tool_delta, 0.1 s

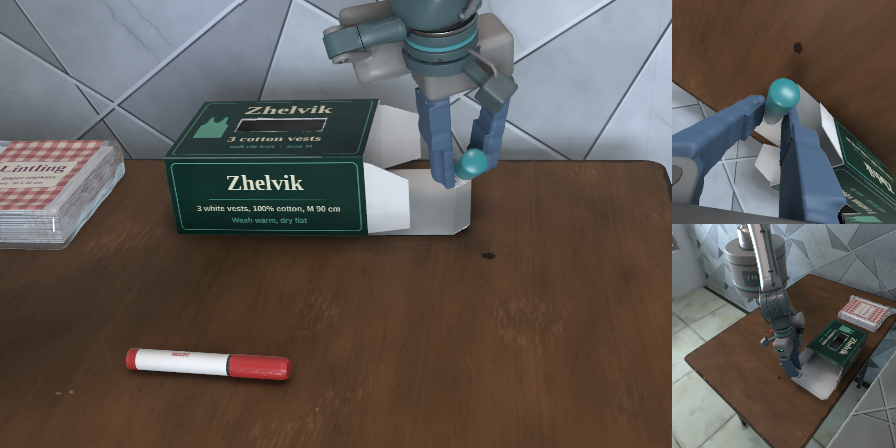R 83 375 774, 7 96 27, -96 14 -26, 24. Camera 443, -4 48 87, 100 8 0

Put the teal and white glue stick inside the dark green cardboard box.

R485498505498486516486
